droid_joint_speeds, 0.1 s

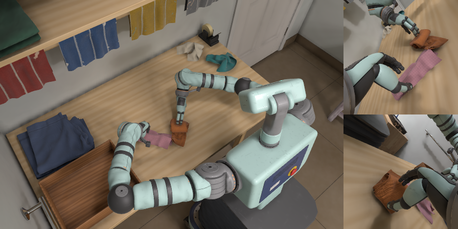R joints 75 18 -48 66 137 -108 -42, 476 53 865, -10 11 -99, -66 74 14, 56, tips 12 5 105, 18 74 105, 3 74 105. L joints 70 92 -66 116 119 -49 -9, 474 266 912, 0 0 -100, -56 83 0, 37, tips 13 -14 104, 18 -64 105, 3 -64 105. Torso joints 194. Base. Camera -114 575 2052, 44 -35 -83, -60 -80 2

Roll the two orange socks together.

[-0.16, -0.10, 0.19, -0.41, 0.34, -0.10, -0.34, 0.30, 0.000, 0.000, 0.000, 0.000, 0.000, 0.000, 0.000, 0.000, 0.000, 0.00, 0.00, 0.00, 0.00, 0.00, 0.00, 0.00, 0.54, 0.000, 0.000, 0.000, 0.000, 0.000, 0.000, 0.000, 0.000, 0.000, 0.000, 0.000, 0.000, 0.00]
